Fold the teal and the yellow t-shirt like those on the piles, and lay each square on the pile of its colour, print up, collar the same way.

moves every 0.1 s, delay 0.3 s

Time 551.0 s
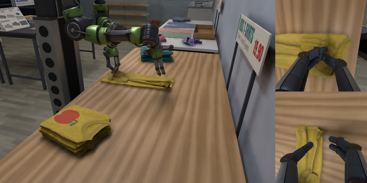C526 R532593500529594516491520402041t500470645i512528646m488529647e431541499 L466609536516596475410524535000t500494640i512505642m488504643e435543621

Lt500512505m500491504
Li500490504
hold
Lt500512505i500490505
hold
Lt500512504m500490505
hold
Lt500512504i500489505
L498500499502500501500t500516505i500485506m500485506
L497501496503499502500t500523505i500477506m500477506
L496502494505499503500t500528505i500474506
L496502493505499503500t500528505i500474507m500470507
L496502494506499503500t500528506m500469509
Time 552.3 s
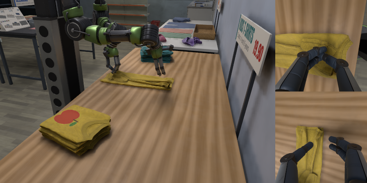C526 R532593500529594516491520402041t500470645i512528646m488529647e431541499 L465609536515596476409523535000t500496639i512506642m488506642e436544620

L496503494505499503500i500473510
L496503495505498503500
L497503496504499503500t500526507m500468511
L498502496504499502500
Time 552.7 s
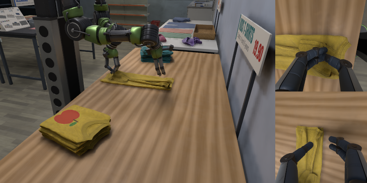C526 R532593500529594516491520402041t500470645i512528646m488529647e431541499 L464610534512598482408518535000t500500635i512508638m488507638e438544615

L498503497503499502500
L498503498t500519505i500474508m500481505
L498504499502499501500t500505501i500489501m500495500
L498504499t500501501
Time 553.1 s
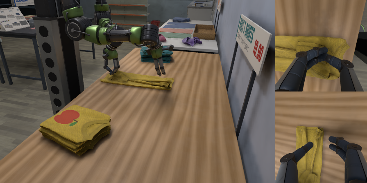C526 R532593500530594516491520402041t500470645i512528646m488529647e431541499 L463611532510599487407514535010t500516640i512493646m488487647e440544611

L498505499t500499501i500499499m500501499
L499506499t500498501
L499508500t500498501i500501499
L500509501t500498501
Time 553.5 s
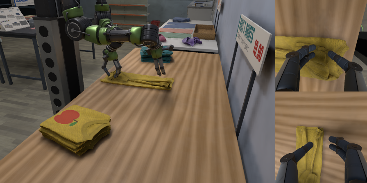C526 R532593500529594516491520402041t500470645i512528646m488529647e431541499 L463613531509599489407512534032t500526643i512477648m488477648e440544610

L500510501499500500500t500499501m500501499
L500510502t500499501
L500509502499500499500
L500506502
